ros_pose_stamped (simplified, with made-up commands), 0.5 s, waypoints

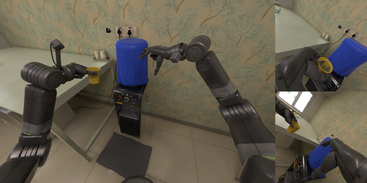R 537 -133 1233, 41 34 -85, 65 54 53, 96, tips 15 -13 123, 23 104 125, 6 106 125, -10 40 66, -22 39 60. L 568 168 1202, 55 -67 -50, -77 -63 0, 36, tips 15 -8 124, 15 -76 126, 6 -42 67, -10 -41 61, -21 -40 55. Base. Head -8 38. Camera 88 -12 1429, 77 -11 -63, -14 -99 0
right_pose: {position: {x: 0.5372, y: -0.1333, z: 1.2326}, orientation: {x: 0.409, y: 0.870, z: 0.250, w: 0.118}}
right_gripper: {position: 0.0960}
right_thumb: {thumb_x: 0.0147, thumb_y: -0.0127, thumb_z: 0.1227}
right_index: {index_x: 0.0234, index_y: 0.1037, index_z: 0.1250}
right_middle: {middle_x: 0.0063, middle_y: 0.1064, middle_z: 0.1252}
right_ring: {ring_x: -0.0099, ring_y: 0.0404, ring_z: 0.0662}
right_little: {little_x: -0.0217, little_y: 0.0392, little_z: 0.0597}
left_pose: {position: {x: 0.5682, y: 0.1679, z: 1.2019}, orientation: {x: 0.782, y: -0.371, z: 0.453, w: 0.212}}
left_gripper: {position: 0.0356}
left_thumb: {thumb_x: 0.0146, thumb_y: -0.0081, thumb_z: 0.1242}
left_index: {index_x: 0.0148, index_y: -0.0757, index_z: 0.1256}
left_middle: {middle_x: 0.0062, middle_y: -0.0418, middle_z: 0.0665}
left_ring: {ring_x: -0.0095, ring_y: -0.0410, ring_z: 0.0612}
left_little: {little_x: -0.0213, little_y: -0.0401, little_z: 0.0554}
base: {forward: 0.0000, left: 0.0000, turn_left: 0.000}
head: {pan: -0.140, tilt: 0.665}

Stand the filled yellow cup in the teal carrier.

right_pose: {position: {x: 0.5369, y: -0.1343, z: 1.2328}, orientation: {x: 0.409, y: 0.870, z: 0.250, w: 0.118}}
right_thumb: {thumb_x: 0.0151, thumb_y: -0.0120, thumb_z: 0.1226}
right_index: {index_x: 0.0242, index_y: 0.1059, index_z: 0.1241}
right_middle: {middle_x: 0.0064, middle_y: 0.1068, middle_z: 0.1251}
right_ring: {ring_x: -0.0100, ring_y: 0.0404, ring_z: 0.0661}
right_little: {little_x: -0.0215, little_y: 0.0393, little_z: 0.0597}
left_pose: {position: {x: 0.5679, y: 0.1669, z: 1.2026}, orientation: {x: 0.782, y: -0.371, z: 0.453, w: 0.213}}
left_gripper: {position: 0.0207}
left_thumb: {thumb_x: 0.0148, thumb_y: -0.0127, thumb_z: 0.1243}
left_index: {index_x: 0.0158, index_y: -0.0706, index_z: 0.1246}
left_ring: {ring_x: -0.0097, ring_y: -0.0403, ring_z: 0.0616}
left_little: {little_x: -0.0210, little_y: -0.0401, little_z: 0.0553}
base: {forward: 0.0043, left: 0.0270, turn_left: -0.008}
head: {pan: -0.139, tilt: 0.665}
